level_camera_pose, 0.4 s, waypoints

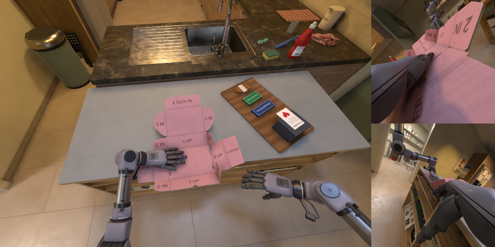R 295 689 93, -44 90 0, -83 -40 38, 96, tips 17 -11 123, 26 105 124, 5 107 125, -16 107 122, -40 104 102. L -92 760 227, 36 93 10, -92 37 -11, 31, tips 55 -104 75, 30 -145 95, 5 -155 100, -20 -144 97, -44 -119 89. Base. Head 0 58. Camera 1550, 0 85 53, 100 0 0
R574672273456590500417460538096t500500500i500500500m500500500r500500500l500500500 L477690307536593510408537489031t500500500i500500500m500500500r500500500l500500500 B500500500 E500500

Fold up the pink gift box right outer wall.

R574673273456590499417460538096t498499499r500499500l501499501 L476693305530595507405531489030t500500499i500502502m500501500r500500501l499496495
